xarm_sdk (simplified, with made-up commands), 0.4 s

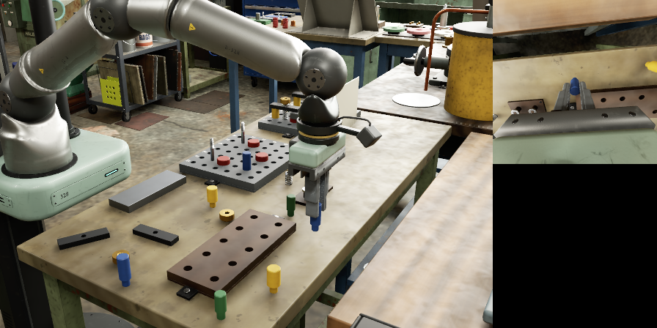R 715 45 61, 0 0 -100, -1 -100 0, 17. Base. Camera 1055 -666 483, -51 76 -40, 83 55 -2
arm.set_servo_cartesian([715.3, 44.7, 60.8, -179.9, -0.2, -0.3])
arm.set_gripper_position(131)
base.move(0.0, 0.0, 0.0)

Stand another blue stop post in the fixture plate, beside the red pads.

arm.set_servo_cartesian([679.6, 83.1, 107.7, -179.9, -0.2, -0.3])
arm.set_gripper_position(1)
base.move(0.0, 0.1, 0.0)
